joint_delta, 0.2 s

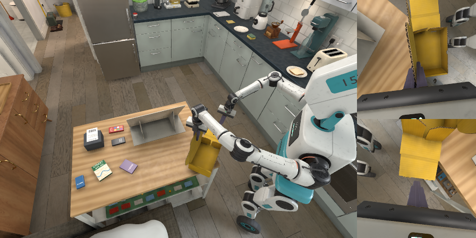R joints 88 34 -114 82 -78 51 -52, 531 -143 814, 8 27 -96, 99 6 10, 0. L joints 97 14 -103 44 -74 89 -57, 608 161 965, -6 -1 -100, -100 -6 6, 3. Torso joints 377. Base. Camera 410 791 1913, 30 -57 -76, -87 -49 2

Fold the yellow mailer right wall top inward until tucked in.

R419504528429539465397500 L488497497495499493498498
